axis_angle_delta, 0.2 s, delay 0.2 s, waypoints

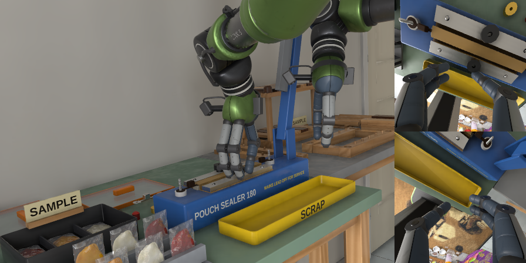R 328 -133 128, 10 0 -100, 60 -80 6, 35, tips 0 -27 146, 12 25 146, -12 25 146. L 412 20 87, -3 12 -99, 26 -96 -12, 41, tips 0 30 146, 12 -28 146, -12 -28 147. Base. Camera -113 570 292, 75 -64 -17, -66 -75 -9

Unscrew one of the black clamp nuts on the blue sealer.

right position: 0.0 -0.3 -0.4; rotation: -0.15 -0.18 0.97 34.5; gripper: 3.4; thumb: 0.0 0.0 0.0; index: 0.0 0.0 0.0
left position: 3.3 0.8 0.0; rotation: -0.18 0.03 0.98 1.3; gripper: 3.0; thumb: 0.0 -0.2 -0.1; index: 0.0 -0.1 0.0; middle: 0.0 0.0 0.0
base: 0.0 0.0 0.0
